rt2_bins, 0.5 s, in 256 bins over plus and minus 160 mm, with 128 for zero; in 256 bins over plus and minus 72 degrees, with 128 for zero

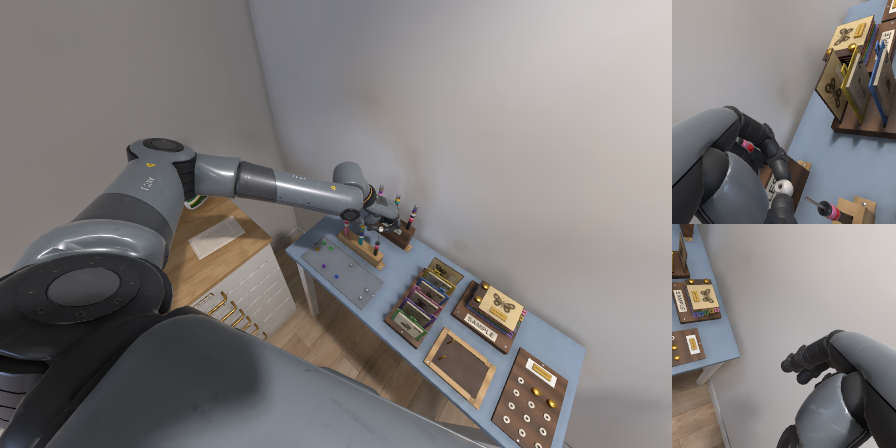R 253 -681 1362, -25 -12 -96, 93 24 -28, 96, tips 17 -13 122, 29 106 123, 6 107 125, -18 107 121. L 552 57 985, 1 1 -100, -49 87 0, 2, tips 17 -33 107, 25 -58 109, 6 -44 66, -13 -41 59. Base. Head 22 53. Camera 118 28 1559, 56 22 -80, 37 -93 0

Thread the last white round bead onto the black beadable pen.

0 128 128 128 128 128 128 0 128 128 128 128 128 128 128 128 128 128 128 128 124 128 112 128 128 128 255 128 128 128 128 128 128 128 128 128 128 128 128 128 128 128 128 128
